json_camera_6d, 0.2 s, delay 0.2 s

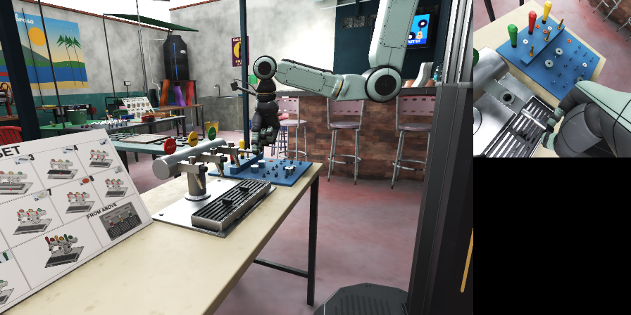R 68 -26 915, -22 96 -20, 39 27 88, 2, tips 21 43 148, 22 73 150, 8 54 75, -13 52 67. Base. Camera 1149, -4 -97 -25
{"arm": {"position": [0.068, -0.026, 0.915], "rotation": [-0.892, -0.117, 0.436, 0.393, 0.271, 0.878], "gripper": 0.002, "thumb": [0.021, 0.043, 0.148], "index": [0.022, 0.073, 0.150], "middle": [0.008, 0.054, 0.075], "ring": [-0.013, 0.052, 0.067]}, "base": [0.000, 0.000, 0.000]}

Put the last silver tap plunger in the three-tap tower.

{"arm": {"position": [0.063, -0.027, 0.918], "rotation": [-0.892, -0.118, 0.436, 0.394, 0.271, 0.878], "gripper": 0.000, "thumb": [0.024, 0.057, 0.143], "index": [0.024, 0.058, 0.145], "middle": [0.008, 0.054, 0.075], "ring": [-0.013, 0.051, 0.068]}, "base": [0.000, 0.000, 0.000]}
